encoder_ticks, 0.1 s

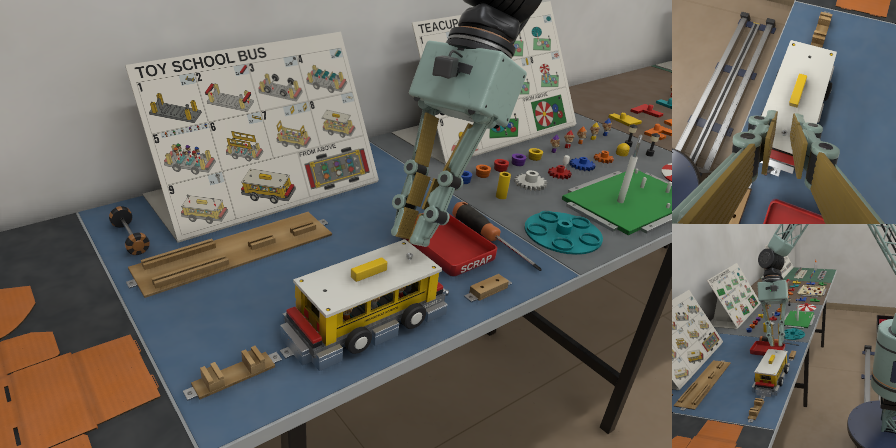R joints 71 30 117 46 46 -119, 408 -556 137, 48 19 -85, 23 -97 -9, 20. Torso joints 22. Base. Camera 860 -19 579, -44 -72 -54, -86 51 2
2855,2384,3378,2576,2567,690,20,22,0,0,2048

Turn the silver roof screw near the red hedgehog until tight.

2816,2368,3371,2475,2525,564,20,22,0,0,2048
